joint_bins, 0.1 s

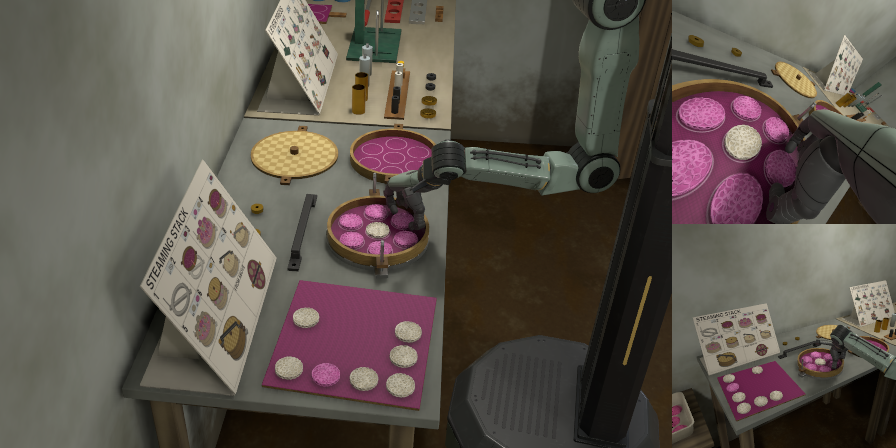R joints -24 -12 116 -34 -88 63, 452 49 26, 0 0 -100, 73 -68 0, 35, tips 20 19 137, 20 93 138, 8 53 77, -13 50 69. Torso joints 698. Base. Camera 175 1644 1214, 22 -77 -60, -96 -27 0

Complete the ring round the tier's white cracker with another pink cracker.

128 128 129 128 127 127 78 128 128 128 128 128 128 128 128 128 128 128 130 128 128 128 128
